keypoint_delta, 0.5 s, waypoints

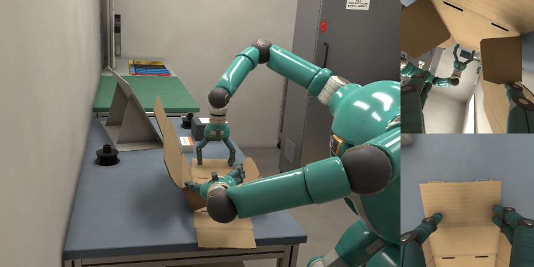R 81 548 1369, 1 100 0, 100 -1 6, 92, tips 0 -55 145, 12 54 147, -12 54 147. L 63 454 1022, -3 15 99, -95 31 -7, 126, tips 0 77 145, 12 -74 146, -12 -74 146. Base. Camera 566, 1 31 95, 100 -5 0

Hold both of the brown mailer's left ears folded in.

R502511500510499503483502501t500503500i500495500m500495501 L549518507494487500502518499t500499501i500500500m500500500 B500500500
